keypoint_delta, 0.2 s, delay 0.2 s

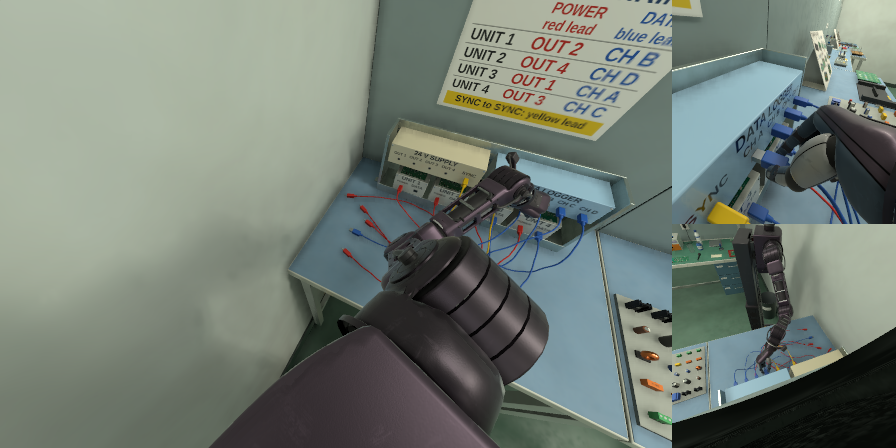R 512 493 414, 29 82 49, 91 -8 -41, 5, tips 13 27 105, 13 51 106, 5 38 54, -8 36 48, -18 35 44. Base. Head -45 55. Camera 1525, 0 82 57, 100 0 0

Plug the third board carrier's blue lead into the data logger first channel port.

R490519486525465534515466536t501508497i502490496m500500500r500500499l500500500 B500500500 E500500
